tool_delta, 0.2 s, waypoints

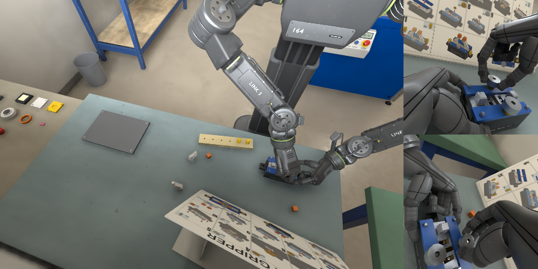R 250 615 256, -1 100 1, 35 1 -94, 15, tips 12 25 104, 20 53 105, 5 53 105, -9 36 47, -18 35 43. L 291 647 268, -81 53 26, 31 0 95, 35, tips 12 -7 104, 13 -72 105, 5 -37 52, -8 -36 47, -18 -36 43. Base. Camera 677, -1 84 54, 100 1 0

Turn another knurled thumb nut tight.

R500501500500500555485t502509498i500496499m500495498r500500500l500500500 L500500500500500500485t501483498i501518498m500500500r500500500l501501500 B500500500
